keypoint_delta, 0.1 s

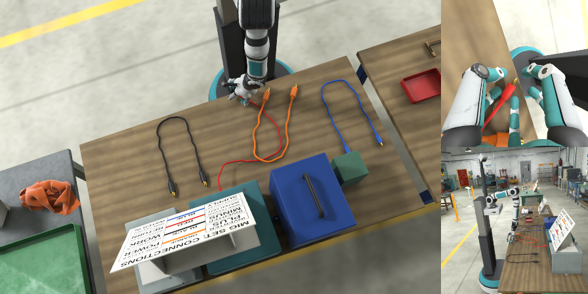R -65 1461 765, -33 91 23, 77 12 62, 53, tips 0 -34 147, 33 -11 146, 20 28 147, -20 28 146, -33 -11 147. Base. Camera 1490, -9 94 33, 99 10 0

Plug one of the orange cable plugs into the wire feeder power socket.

R500507501503500502495499497t500501500i500500500m500500500r500500500l500500500 B500500500
